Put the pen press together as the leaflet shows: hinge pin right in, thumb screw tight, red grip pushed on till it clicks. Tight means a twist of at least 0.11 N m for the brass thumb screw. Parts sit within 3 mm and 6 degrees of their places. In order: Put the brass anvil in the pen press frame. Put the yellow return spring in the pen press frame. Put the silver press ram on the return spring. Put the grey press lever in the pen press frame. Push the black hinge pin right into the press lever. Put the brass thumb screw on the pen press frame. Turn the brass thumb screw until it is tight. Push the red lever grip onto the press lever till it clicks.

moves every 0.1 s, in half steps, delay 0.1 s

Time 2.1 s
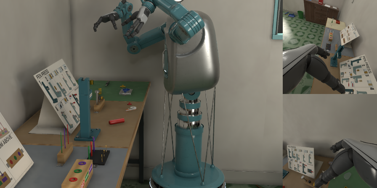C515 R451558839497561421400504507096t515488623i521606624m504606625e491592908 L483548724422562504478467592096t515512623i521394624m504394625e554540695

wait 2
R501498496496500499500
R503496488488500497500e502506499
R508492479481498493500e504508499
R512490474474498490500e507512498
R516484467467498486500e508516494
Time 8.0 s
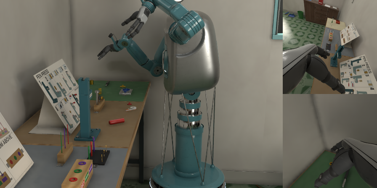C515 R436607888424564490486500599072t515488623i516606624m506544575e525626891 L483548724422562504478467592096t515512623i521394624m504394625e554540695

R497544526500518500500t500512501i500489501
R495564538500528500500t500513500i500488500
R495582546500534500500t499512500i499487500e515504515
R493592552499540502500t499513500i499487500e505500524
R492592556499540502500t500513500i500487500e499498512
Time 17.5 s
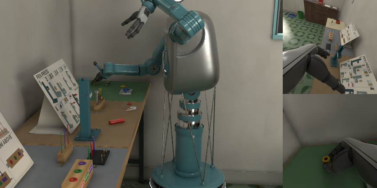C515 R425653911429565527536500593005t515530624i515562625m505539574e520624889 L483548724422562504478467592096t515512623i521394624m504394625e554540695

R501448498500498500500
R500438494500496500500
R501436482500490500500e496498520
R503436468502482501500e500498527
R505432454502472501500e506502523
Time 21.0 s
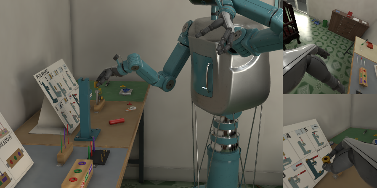C515 R446618747429565473465500594005t515530624i515562625m505539574e534623779 L559548609425562476447467578096t515512623i521394624m504394625e639540605

B490541523
B492534519
B494527515
B496519510
B498510506
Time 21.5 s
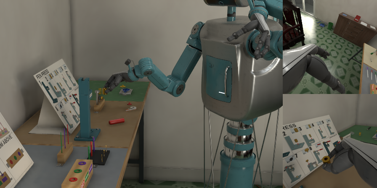C515 R459617713431565467457500590005t515530624i515562625m505539574e543623755 L584548586428562470441467573096t515512623i521394624m504394625e662540589

hold
hold
hold
hold
hold
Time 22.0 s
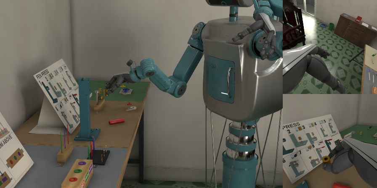C515 R461618708432565466455500589005t515530624i515562625m505539574e544623752 L588548583428562468440467573096t515512623i521394624m504394625e664540588

hold
R493508490500496500500
R488518478500492500500e488494508
R479530464500486500500e471486517
R471540454500484500500e461478521
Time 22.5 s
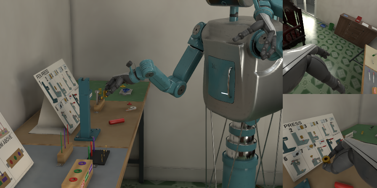C515 R460619705433565464453500588005t515530624i515562625m505539574e543623752 L588548583428562468440467573096t515512623i521394624m504394625e664540588

R462550444500480500500e455472516
R458556437499476499500e465476500
R455560434499474499500e477482484
R458558434497474500500e483484474
R464552439499476501500
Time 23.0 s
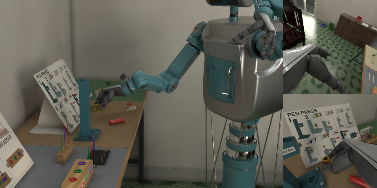C515 R451633690441565453438500578005t515530624i515562625m505539574e534617753 L588548583428562468440467573096t515512623i521394624m504394625e664540588

R471544449499480501500
R477532463499486499500
R483520474499490499500
R491508486
hold
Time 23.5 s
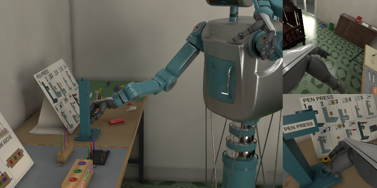C515 R444643678449565444426501568005t515530624i515562625m505539574e531613746 L588548583428562468439467573096t515512623i521394624m504394625e664540588

R501500499
hold
hold
R500510494
R501520490
R502526489
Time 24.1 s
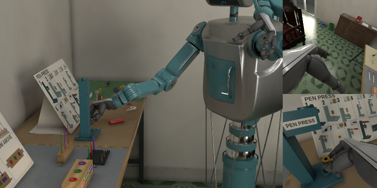C515 R443644677449565443426501567005t515530624i515562625m505539574e531613745 L588548583428562468440467573096t515512623i521394624m504394625e664540588

R501524490501500499500
R501522496
R501516499
R501510501
R500504500
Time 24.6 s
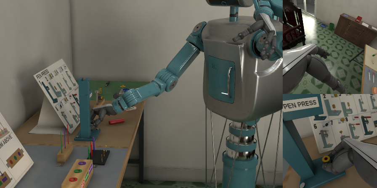C515 R444650676449565443426501567005t516531624i515562625m505539574e532612742 L588548583428562468440467573096t515512623i521394624m504394625e664540588

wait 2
Rt500508498i501493498m500499501
Rt501500500i500499500m500500499
Rt500499500i500501500m500500499
Rt500498500i500501500
Rt500498500i500502500
Rt500498500i500503500m500500501
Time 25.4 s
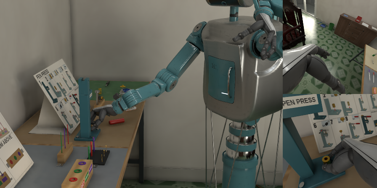C515 R444650676449565443426501567009t516528625i515564625m506538574e532612742 L588548583428562468440467573096t515512623i521394624m504394625e664540588

Rt500492500i500510500m500502500
Rt500491500i500510500
Rm501503499
Rm501503500
hold
Rm500502501
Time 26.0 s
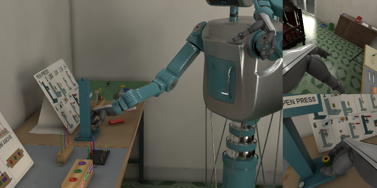C515 R444650676449565443426501567025t515519625i516575625m506542574e532612742 L588548583428562468440467573096t515512623i521394624m504394625e664540588

R505494507
R513482515
R522472529
R530462536e506518555
R527466547500502500500
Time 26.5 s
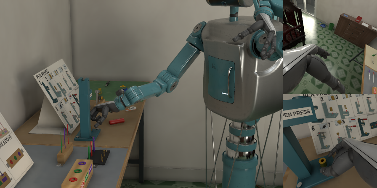C515 R447646680449565444426501567026t516518625i516575625m506544574e533615747 L588548583428562468440467573096t515512623i521394624m504394625e664540588

R521480557500506500500
R514492573500510497500
R512496590500514497500
R513498604501518499500e519512571
R514500611501520499500e520508576
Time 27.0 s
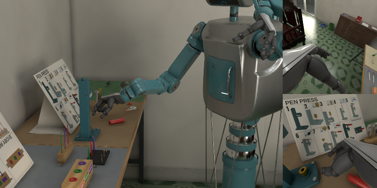C515 R452642698446566448432502573026t516518625i516575625m506544574e537619762 L588548583428562468440467573096t515512623i521394624m504394625e664540588

R513500613501520499500e522504577
R515500614501518499500
R512498614501518499500
R512498614501520499500
R512498614501520499500e526488570
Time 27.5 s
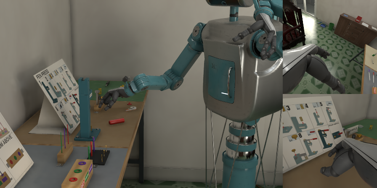C515 R455642728439567458445502584026t516518625i516575625m506544574e543620782 L588548583428562468440467573096t515512623i521394624m504394625e664540588

R512500614501520499500e524482571
R509498614501520499500e524478568
R509498614501520499500e527476563
R506498614501518499500e527474560
R503500615501518499500e524472557
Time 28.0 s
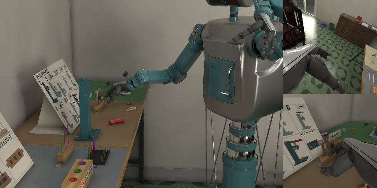C515 R458641759433568470460502592026t516518625i516575625m506544574e550616800 L588548583428562468440467573096t515512623i521394624m504394625e664540588

R500500615503520497500e521470552
R499498613503520497500e519468547
R496498613501520499500e519468542
R495498615501520499500e517468538
R492498615501520499500e513470533
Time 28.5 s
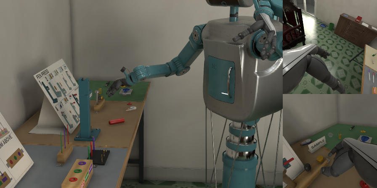C515 R458641789430569482476502597026t516518625i516575625m506544574e556608813 L588548583428562468440467573096t515512623i521394624m504394625e664540588

R491498614501520499500e510472528
R489498612501520499500e507474522
R488498614503518497500e502476518
R489498615503518497500e499480516
R489498615501520499500e495482512
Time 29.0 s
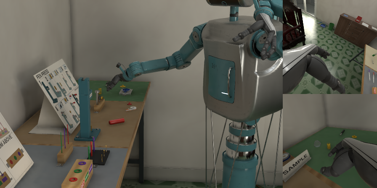C515 R455641819430571494493501600026t516518625i516575625m506544574e558600821 L588548583428562468440467573096t515512623i521394624m504394625e664540588

R489498607501520499500e489482509
R490498597501518499500e485484505
R492498580501514499500
R494498557501510499500
R497500533
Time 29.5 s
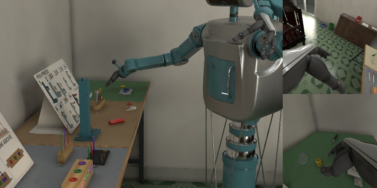C515 R452640844431572505508500600026t516518625i516575625m506544574e556596823 L588548583428562468440467573096t515512623i521394624m504394625e664540588

R498500514
hold
hold
hold
R489508500t500501500
R475520501500502500500t500506499i500496500m500500499
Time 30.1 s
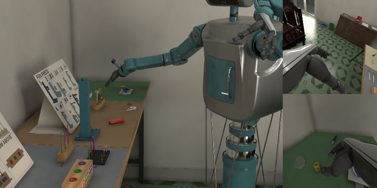C515 R452640847431572506509500600026t516518625i516575625m506544574e555595823 L588548583428562468440467573096t515512623i521394624m504394625e664540588

R463534502t500503500i500499501m499500500
R459540500t500504499i500498500m500500499
R465540500t500509499i500491499m500500498
R473538500t499499500i499499500m500500501
R483532501m500500501
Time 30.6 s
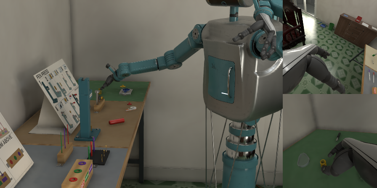C515 R444648848431572507510500600018t516524624i516571625m506544573e545600814 L588548583428562468440467573096t515512623i521394624m504394625e664540588

R489526500
R494514500i500501500
Rt500499500
R500500500
hold
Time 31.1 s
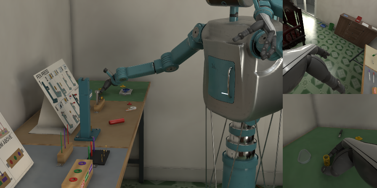C515 R441653848431572507510500600022t515522624i515572625m506543574e541602810 L588548583428562468440467573096t515512623i521394624m504394625e664540588

hold
Rt500504500i500495500
R500500500500500503500
Rt500504500i500495500
R500502500500500500500t500504500i500494500
R500500500i500495500
Rt500503500i500494500
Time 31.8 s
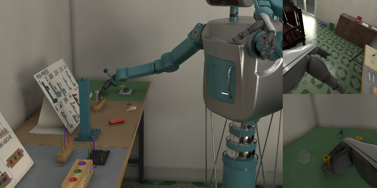C515 R441654848430571507510500600014t515526624i515566626m506543574e541602810 L588548583428562468440467573096t515512623i521394624m504394625e664540588

Rt500503500i500494500
Rt500504500i500494500
Rt500504500i501494500
Rt500502500i500496499
Rt501508498i502491497m500500498
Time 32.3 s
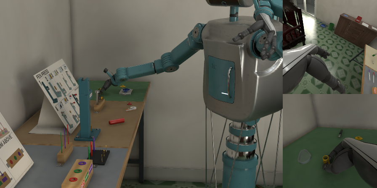C515 R441654848430571507510500600007t515529625i516559626m506543574e541602810 L588548583428562468440467573096t515512623i521394624m504394625e664540588

Rt501514496i502486494m500500497
Rt502516495i503485494m500500497
Rm499496499
Rm499497500
Rt501515495
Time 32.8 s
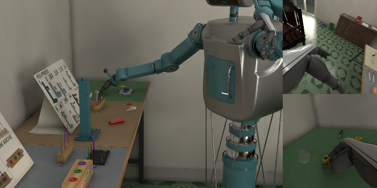C515 R441654848430571507510500600005t515530624i517557625m506542572e541602810 L588548583428562468440467573096t515512623i521394624m504394625e664540588

Rm500498501
hold
Rm500498502
hold
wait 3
R500482500
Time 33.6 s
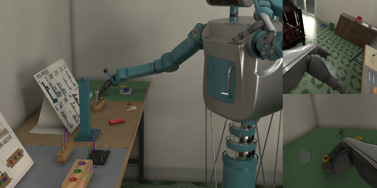C515 R441654848430571507510500600003t515530624i517557625m506539574e541602810 L588548583428562468440467573096t515512623i521394624m504394625e664540588

R500462500
R500448497e508476527
R501446490
R502456472499494499500
R502470450499488499500
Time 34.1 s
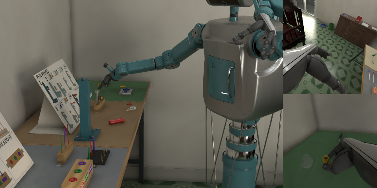C515 R441644847430571507510500600003t515530624i517557625m506539574e543598814 L588548583428562468440467573096t515512623i521394624m504394625e664540588

R505476426500484500500
R506474408500480500500
R507472395500478500500e515498511
R505470391500476500500e509496508
R507470389500476500500e503500503
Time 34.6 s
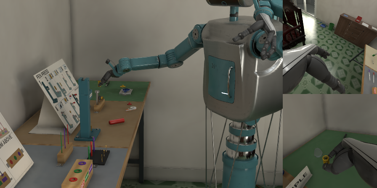C515 R442637827430572497495500600003t515530624i517557625m506539574e548598818 L588548583428562468439467573096t515512623i521394624m504394625e664540588

R507472389499474499500e497502497
R507472389499474499500e493504493
R507470389499474499500e488506489
R505470388497476500500e484508485
R504470389499474501500e479508481
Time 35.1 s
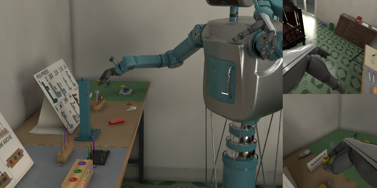C515 R444629798433572482474500596003t515530624i517557625m506539574e547599817 L588548583428562468439467573096t515512623i521394624m504394625e664540588

R505470391500474500500e476510475
R507470389499474499500e475512471
R507470389497474500500e472512466
R507470389499474501500e469512460
R505470391500476500500e467512456
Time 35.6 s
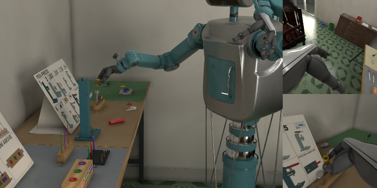C515 R446621768439572466453501588003t515530624i517557625m506539574e541601810 L588548583428562468439467573096t515512623i521394624m504394625e665540588

R504470389500476500500e464512451
R505470388499474499500
R507470389499474499500
R507470389499474501500
R505470388499476501500e465502438
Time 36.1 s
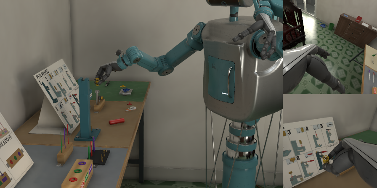C515 R448613739448572454435501576003t515530624i517557625m506539574e531605796 L588548583428562468439467573096t515512623i521394624m504394625e664540588

R504470389500476500500e463496436
R503470391499476499500e465492432
R498470390499476499500
R493470387499476501500
R484472387499474501500
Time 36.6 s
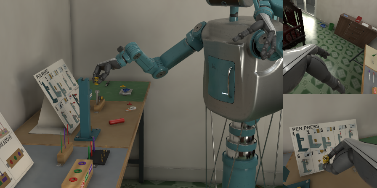C515 R449606709459572443420502560003t515530624i517557625m506539574e522604778 L588548583428562468439467573096t515512623i521394624m504394625e664539588

R477474392497476500500
R472476403499478499500
R471480416500480500500e478464441
R476486437499484501500e484470458
R481492458499490501500e490480472
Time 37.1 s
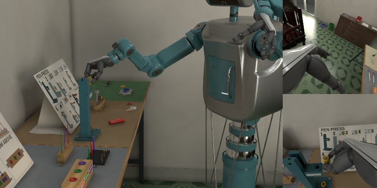C515 R444599682472572436409502542003t515530624i517557625m506539574e515597759 L588548583428562468439467573096t515512623i521394624m504394625e664540588

R491496481
hold
R499500501
hold
hold
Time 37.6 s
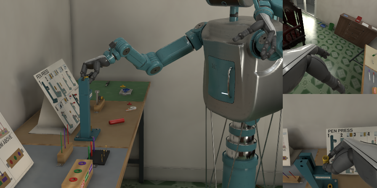C515 R441598677475571435407502538003t515530624i517557625m506539574e514594755 L588548583428562468440467573096t515512623i521394624m504394625e664540588

hold
hold
R499500501
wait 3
R503510500499500499500
R506520497498500496500
R507524495498500496500
R506522497498500496500
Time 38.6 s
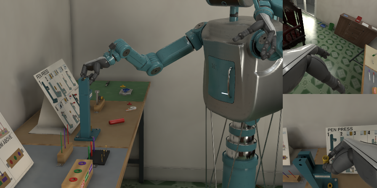C515 R442600677475571434408503538003t515530624i517557625m506539574e514595755 L588548583428562468440467573096t515512623i521394624m504394625e664540588

R504520498
R501516499
hold
hold
hold
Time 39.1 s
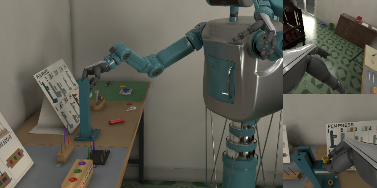C515 R442604676476571434408505538003t515530624i517557625m506539574e516597755 L588548583428562468440467573096t515512623i521394624m504394625e664540588

R497502500
R496500499
hold
hold
hold
R501502499
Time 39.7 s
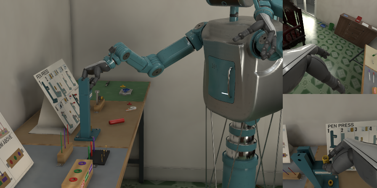C515 R442604676477571434408505538003t515530624i517557625m506539574e515597754 L588548583428562468440467573096t515512623i521394624m504394625e664540588

hold
R503502500
R503500500
R503500503
R500500503
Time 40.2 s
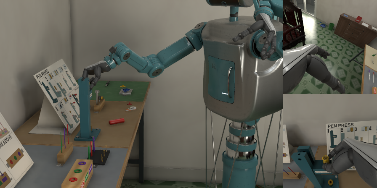C515 R443604676477571434408505538003t515530624i517557625m506539574e516597755 L588548583428562468440467573096t515512623i521394624m504394625e664540588

R497500503
hold
R496502502
R496502499
hold
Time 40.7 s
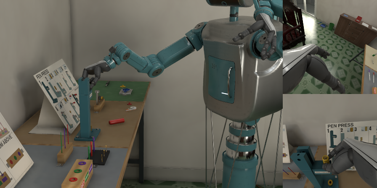C515 R442604676477571434408505538003t515530624i517557625m506539574e516597755 L588548583428562468440467573096t515512623i521394624m504394625e664540588

R499502499
R500504500
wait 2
Rt501512497i501489496m500499501
Rt500504499i500496499m500500501
Rt500499500i500501500m500500499
Rt500499500i500501500m500500499
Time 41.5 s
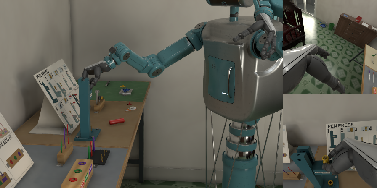C515 R442604676476571434408505538004t515529624i517557625m506538575e516597755 L588548583428562468440467573096t515512623i521394624m504394625e664540588

Rt500499500i500502500
Rt500498500i500502500
Rt500495500i500508500m500501500
Rt500488500i499514500m500502500
Rt500491500i499514500m500504500
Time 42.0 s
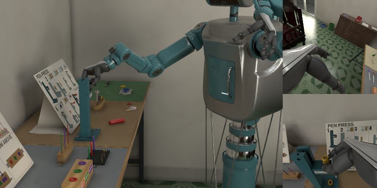C515 R442604676477571434408505538009t515526624i517561625m506538574e516597755 L588548583428562468440467573096t515512623i521394624m504394625e664540588

Rt500495500i499509500
Rt500501500m501502500
Rt500501500i499501500m501502500
R501498501
R506486511
R508474524
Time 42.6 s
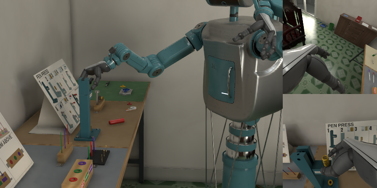C515 R442604676477571434408505538026t515519624i515575625m507543574e516597755 L588548583428562468440467573096t515512623i521394624m504394625e664540588

R513464536
R515464543500502500500
R514478553500506500500
R514496559500510500500e506510549
R514512573499516501500e514518559
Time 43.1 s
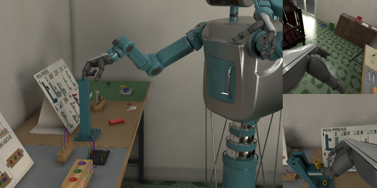C515 R445597686475571434408505540026t515518624i515575625m507544574e515597762 L588548583428562468440467573096t515512623i521394624m504394625e664540588

R515524587500522503500e524524566
R518528598499526504500
R518530604499528504500
R519532607500528503500
R519532607500528503500
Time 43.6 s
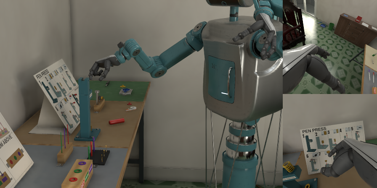C515 R449601706462569439416503555026t515518624i515575625m507544574e522603779 L588548583428562468440467573096t515512623i521394624m504394625e664540588

R519532607497528503500e544510573
R519532607497530503500e544504573
R519530607500530503500e547500567
R517530605500528503500e549498565
R517532605500528503500e552494562
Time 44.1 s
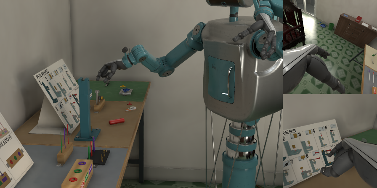C515 R454610737444567451435501576026t515518624i515575625m507544574e534606798 L588548583428562468440467573096t515512623i521394624m504394625e664540588

R518532604500528503500e550490557
R517528594500526503500e546488550
R515524581500522503500
R510518563500518503500
R507512542500512503500
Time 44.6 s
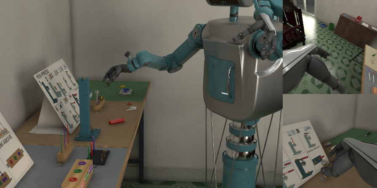C515 R457617761433565463452501588026t515518624i515575625m507544574e547603812 L588548583428562468440467573096t515512623i521394624m504394625e664540588

R502506521500506500500
hold
hold
hold
R487508493
